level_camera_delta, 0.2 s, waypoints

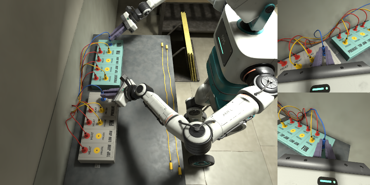R -162 861 972, -77 56 -30, -37 0 93, 13. L -166 860 557, -76 57 32, 39 0 92, 12. Base. Camera 971, 1 83 55, 100 -1 0

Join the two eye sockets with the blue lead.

R497510501500500500488 L497511500500500501488 B499500500
